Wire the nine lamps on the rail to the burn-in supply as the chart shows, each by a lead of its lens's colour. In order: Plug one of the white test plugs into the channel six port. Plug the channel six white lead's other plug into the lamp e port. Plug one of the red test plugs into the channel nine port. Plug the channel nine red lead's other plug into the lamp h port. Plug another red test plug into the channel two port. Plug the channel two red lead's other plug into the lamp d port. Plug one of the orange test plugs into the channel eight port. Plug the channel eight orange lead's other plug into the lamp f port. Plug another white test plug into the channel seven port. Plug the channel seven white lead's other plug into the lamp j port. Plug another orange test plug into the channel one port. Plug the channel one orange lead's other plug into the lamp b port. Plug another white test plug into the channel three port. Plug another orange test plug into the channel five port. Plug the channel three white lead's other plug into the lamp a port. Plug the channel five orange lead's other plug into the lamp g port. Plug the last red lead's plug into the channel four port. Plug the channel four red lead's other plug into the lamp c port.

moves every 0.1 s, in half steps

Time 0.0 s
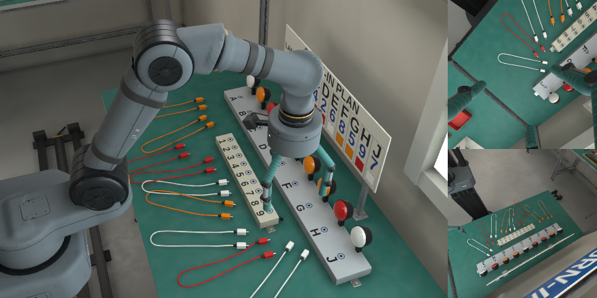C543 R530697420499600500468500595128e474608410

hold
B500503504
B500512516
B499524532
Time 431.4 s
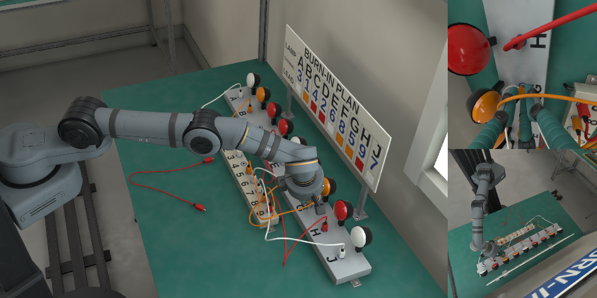C543 R556774480520591536458541419017e485691459

R498514501
R498518501
R498520501
R498522501
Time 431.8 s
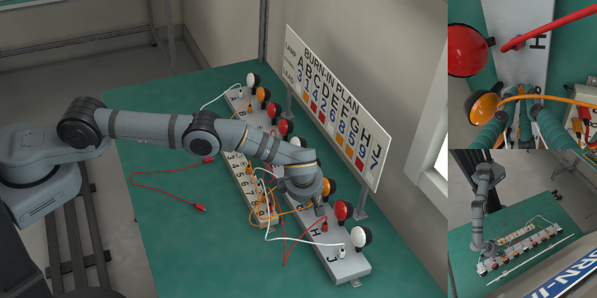C543 R556775479521591537459542419016e485692459

hold
R498520501
hold
hold
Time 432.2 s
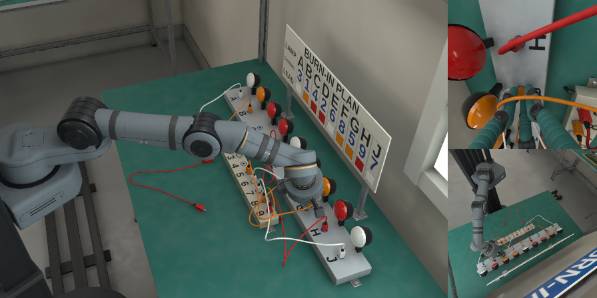C543 R556776479520591537459542419016e485693459

hold
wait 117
R498506501
R498500501498500501513
R498498501
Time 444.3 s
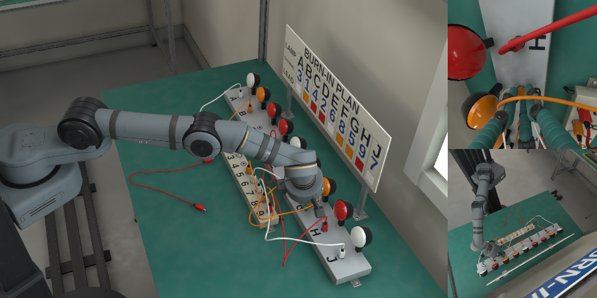C543 R556776479520591537458542419017e485692459

hold
hold
hold
hold
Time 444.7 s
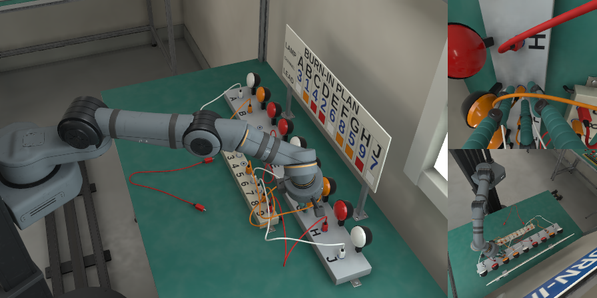C543 R556776480520591536458541419029e485692460

R499496498
R494470490e494480501
R487440482
R470408481502506503500
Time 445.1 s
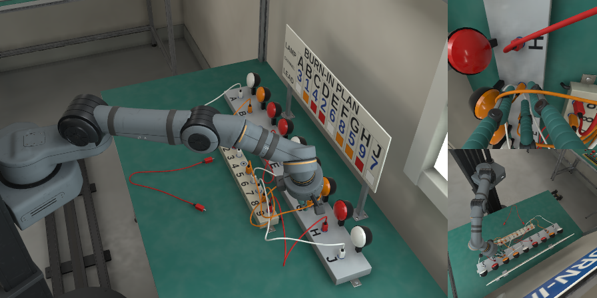C543 R555769477520591536458541419029e484687460

R451390486504516507500
R434400503513536513500
R422424525523554521500
R421450540531566523500
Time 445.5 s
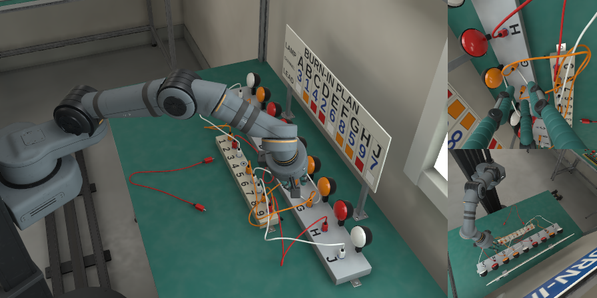C543 R542749478523589539436545437029e472663463

R424468545533568522500
R425480549536568520500
R425484554542570519500e426460525
R427492557546568516500
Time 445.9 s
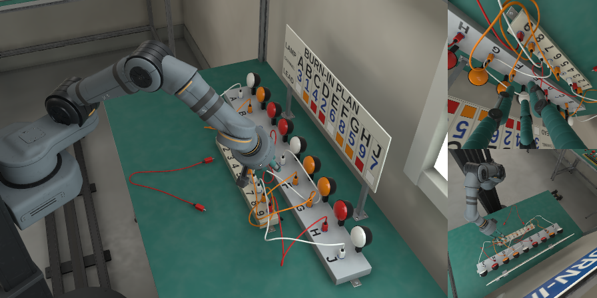C543 R526743488535580548411544492029e455650470

R430496558546564514500
R430500558549562514500
R432502557552558515500
R433506558556556515500
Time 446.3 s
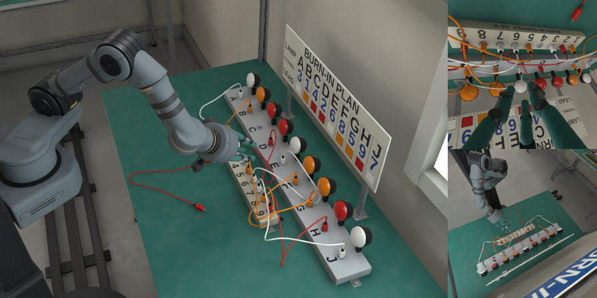C543 R512743500551567553415531542030e440647474

R434510557558554513500
R437512558561554514500e466534517
R438514555562550516500
R438516555564548519500
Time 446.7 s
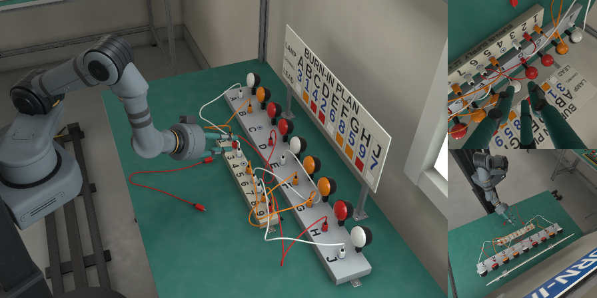C543 R496746514570547554443490582030e433654478

R441518553565546521500
R444524554565542525500
R446528553564540526500
R447532552566540530500
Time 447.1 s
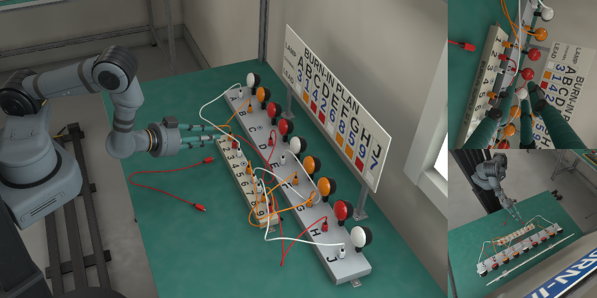C543 R483750525580536549478443579030e433666488

R451536549565538533500
R456544546563536536500
R462556540562536539500
R476578529555534539500
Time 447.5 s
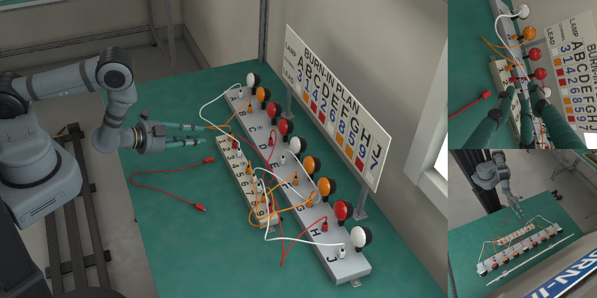C543 R474760535583536543516412544030e427677505

R489598516547528537500
R506592501529518524500
R517572489512508511500
R513542490503502505500
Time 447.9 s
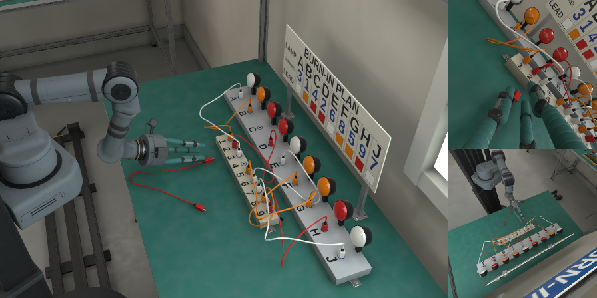C543 R474779536582541539537409519030e428692510

hold
hold
hold
R510508501500504500500
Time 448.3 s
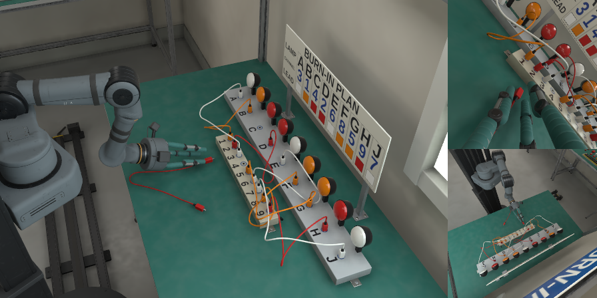C543 R474781535582542539538409518029e429693509

R517514501500510500500
R515516502500510500500
R509514504498506501500
R507510503
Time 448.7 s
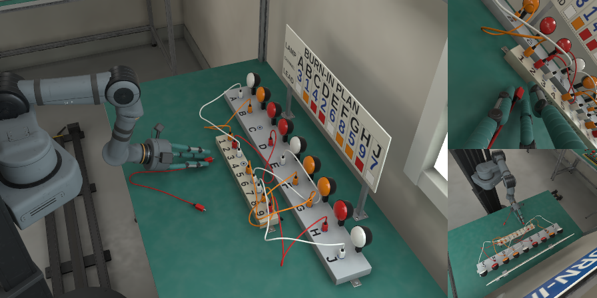C543 R477784536584542535539409516030e428696513

R506506501500500500478
R503506501500500500500
hold
hold
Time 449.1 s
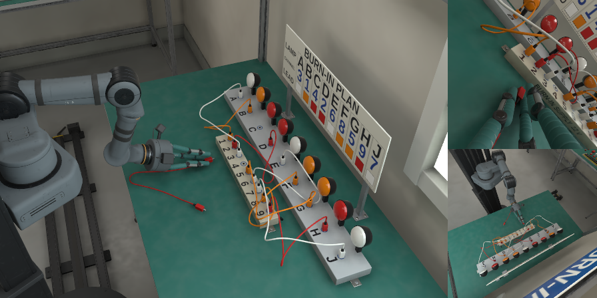C543 R478785536584542534539409516018e428697513

hold
hold
hold
hold
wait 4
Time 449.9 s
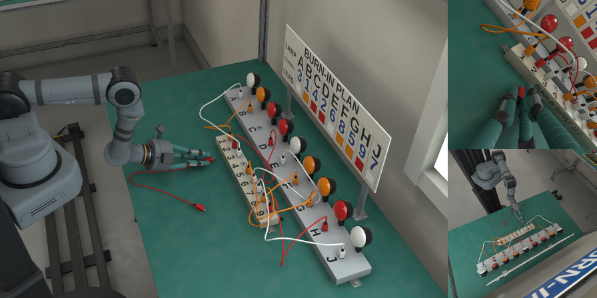C543 R478785536584542534539409516016e428697513

hold
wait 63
R502476499492490498500
R502454496481480496500
R505448492466464491500
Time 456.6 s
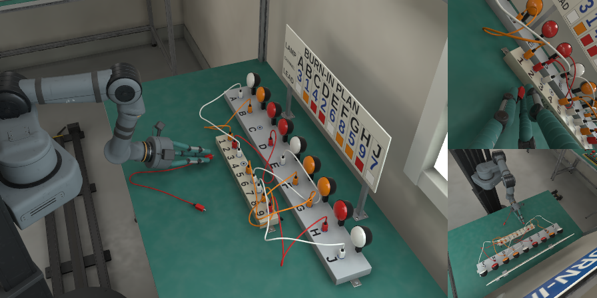C543 R478780536582544537536410525016e430691511

R505454490453448485500
R507460489447440483500
R509464488447438483500
R509466485446438484500
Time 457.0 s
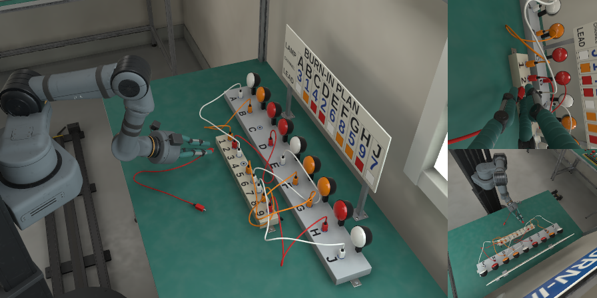C543 R479771533570551550508425566016e440676496

R510468482446438484500
R513472480446440484500
R517476478444440483500e490420492
R520480478444440483500
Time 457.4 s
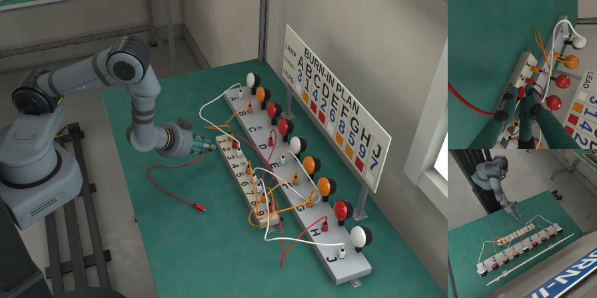C543 R482765529553566554465458584016e441658489

R524482478444442483500
R530488479444442483500
R534496483443442484500
R535502488444444483500
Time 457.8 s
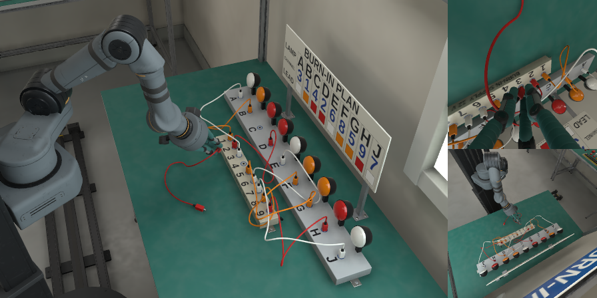C543 R488763525539581544427499568016e440648494

R535506492444444483500
R536510497444444483500
R536514501444444483500
R536518506446444482500
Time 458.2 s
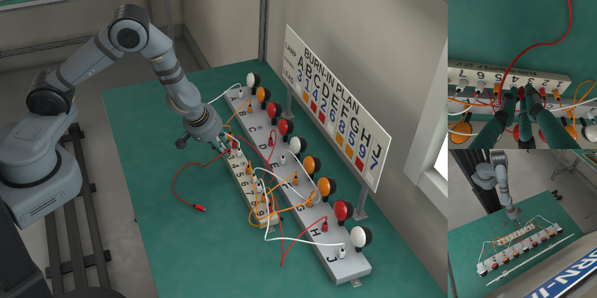C543 R495765523535590527409526532016e442646503

R539520509449448482500
R542526514461462487500
R546530516476478491500
R531520512491490496500
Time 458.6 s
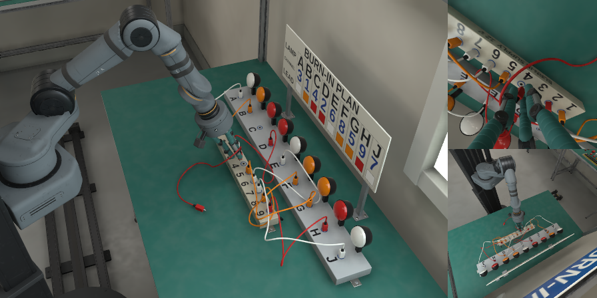C543 R505770526539592508409539487016e447653512

R510508505
hold
hold
hold
